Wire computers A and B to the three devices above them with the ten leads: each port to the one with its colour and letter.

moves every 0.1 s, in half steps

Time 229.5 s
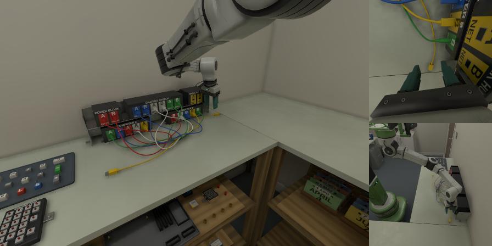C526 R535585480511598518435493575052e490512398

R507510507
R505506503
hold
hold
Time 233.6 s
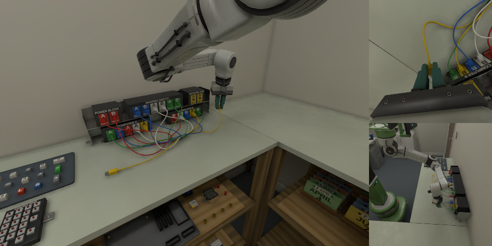C526 R540576452497598521400498498014e477513389

R451482522500462498500
R446480531500462500500
R443478537500462500500
R438476542502462498500
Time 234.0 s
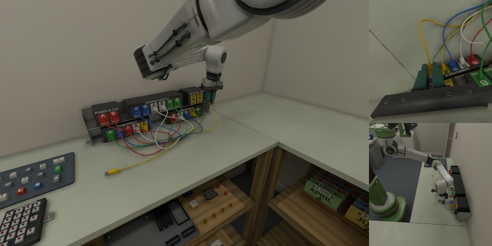C526 R527571460492598519406499466014e475512388

R438478544502462498500
R446496543502472500500e504488510
R460520541500484500500e512496512
R473526535500492500500e514502510
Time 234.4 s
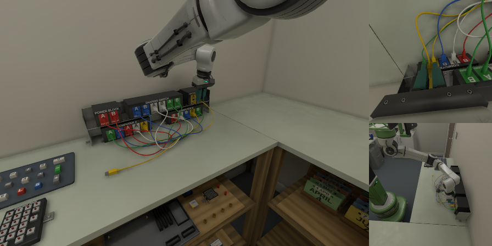C526 R517573469490598517413500450014e476510390

R484518525
R492508513
R497502507
hold
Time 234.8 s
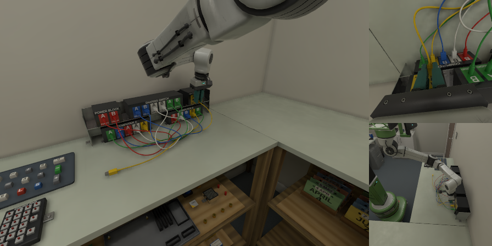C526 R515574472490598518414500449014e478510391

hold
hold
R498500502
R495500507
R495498509
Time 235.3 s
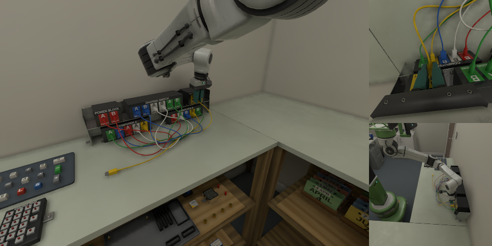C526 R514574473490598518414500449014e478510391

R496498511
R496500511
R493500509
R493498509
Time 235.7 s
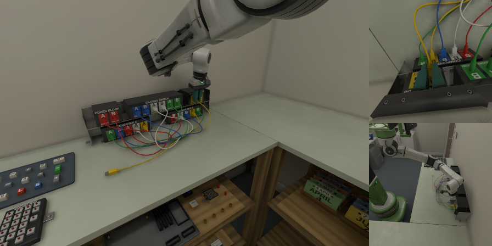C526 R513574474490598517414500449014e479510392

R494498511
R494498513
R494498513
R490500516
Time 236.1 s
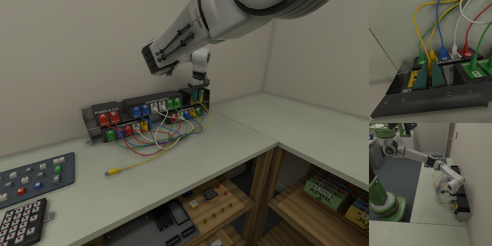C526 R513574476490598516414499449014e480509393

R489500518
R489500520
R489500520
R500500502500500500500
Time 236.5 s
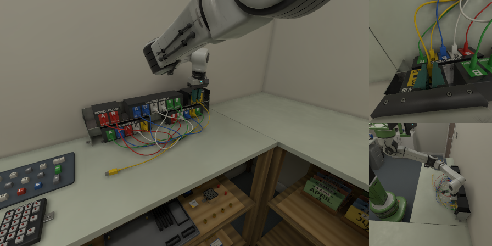C526 R512574476490598515414499449014e481509394

R500500502504500501500
hold
R498500502
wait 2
R498500502502500500510
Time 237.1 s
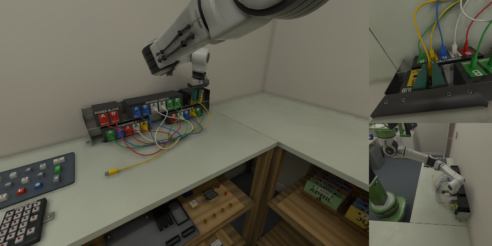C526 R512574476490598517414500449014e481510393

hold
R500500500502502502500
hold
R500498500502500500500
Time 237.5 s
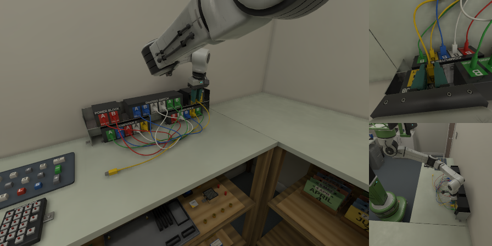C526 R512574477489598518414500450024e480510393

R500498498
hold
hold
hold
R508478487
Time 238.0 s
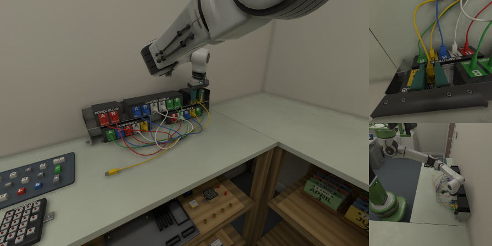C526 R512574476490598518414500449024e480510392

R511458470500498500500
R491456447500486500500
R466470428500474500528e444498454
R451486419500466500500e442506444
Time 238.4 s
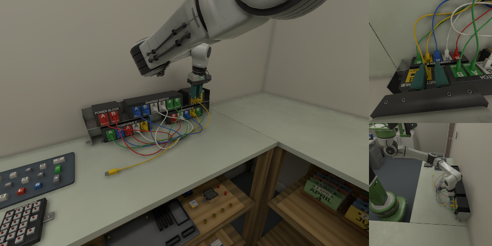C526 R510567466488598517419500441024e472509386

R442496418498462500500e445512438
R440502418498460500500e451518435
R440502418498460500500e452518431
R442502416500462500500e456518428
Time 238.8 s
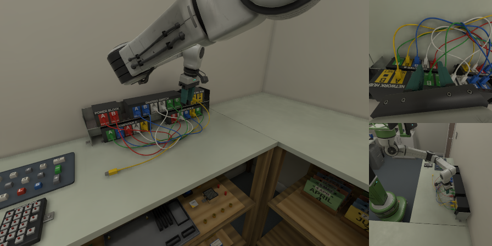C526 R499566451484598514436500423036e461512373

R442502414500462500500e459518423
R443502412498462500500e465518423
R445502412498462498500e469518420
R447500411498462500500e465502421
